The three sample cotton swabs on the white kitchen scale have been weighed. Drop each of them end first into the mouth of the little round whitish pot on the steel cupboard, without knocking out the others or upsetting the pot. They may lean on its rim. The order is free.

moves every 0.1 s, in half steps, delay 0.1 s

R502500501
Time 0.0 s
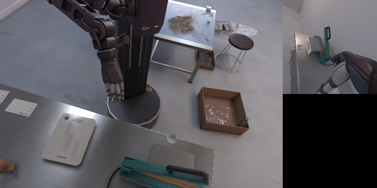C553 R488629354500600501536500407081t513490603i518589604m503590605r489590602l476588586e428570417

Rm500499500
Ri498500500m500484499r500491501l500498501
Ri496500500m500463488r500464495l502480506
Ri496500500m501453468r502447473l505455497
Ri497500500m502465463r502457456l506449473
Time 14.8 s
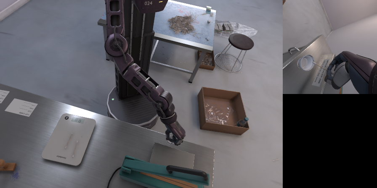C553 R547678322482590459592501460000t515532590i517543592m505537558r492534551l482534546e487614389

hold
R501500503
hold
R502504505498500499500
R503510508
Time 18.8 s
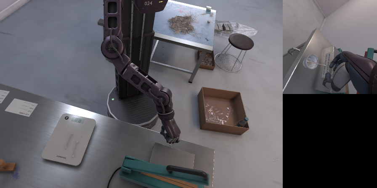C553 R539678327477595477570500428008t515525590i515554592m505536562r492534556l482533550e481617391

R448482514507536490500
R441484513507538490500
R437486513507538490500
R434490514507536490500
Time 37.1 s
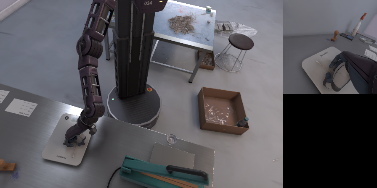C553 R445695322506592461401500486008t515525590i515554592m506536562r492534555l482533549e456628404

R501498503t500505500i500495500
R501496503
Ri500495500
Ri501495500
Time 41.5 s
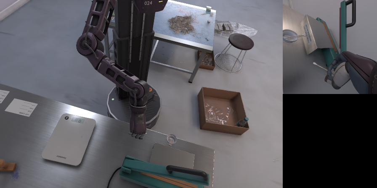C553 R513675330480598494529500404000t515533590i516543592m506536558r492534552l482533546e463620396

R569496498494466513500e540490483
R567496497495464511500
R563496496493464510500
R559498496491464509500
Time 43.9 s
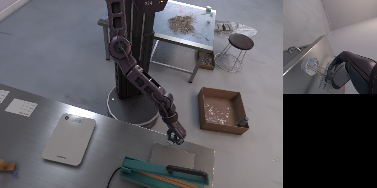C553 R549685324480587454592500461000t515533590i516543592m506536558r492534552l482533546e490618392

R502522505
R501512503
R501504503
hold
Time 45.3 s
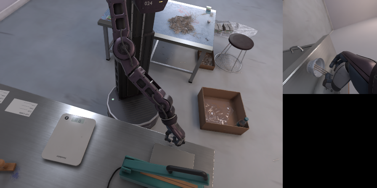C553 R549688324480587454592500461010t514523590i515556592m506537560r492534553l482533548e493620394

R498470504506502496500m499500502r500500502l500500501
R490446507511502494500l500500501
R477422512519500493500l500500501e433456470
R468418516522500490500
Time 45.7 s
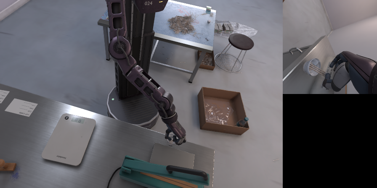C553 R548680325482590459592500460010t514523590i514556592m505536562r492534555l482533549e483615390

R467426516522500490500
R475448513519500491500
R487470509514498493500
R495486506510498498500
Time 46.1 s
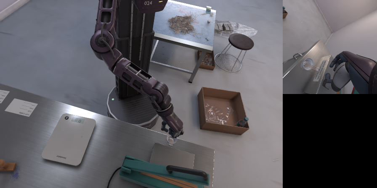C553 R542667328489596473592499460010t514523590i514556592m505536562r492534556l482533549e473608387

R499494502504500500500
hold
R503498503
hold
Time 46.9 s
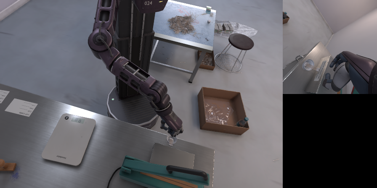C553 R542666328490596476592500460010t514523590i514556592m505536562r492534556l482533549e473608387

hold
hold
hold
hold
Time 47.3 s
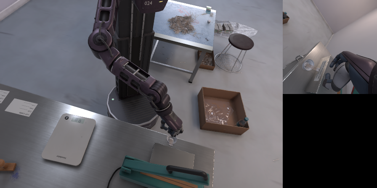C553 R542666328490596476592500460010t514523590i514556592m505536562r492534556l482533549e473608387

done
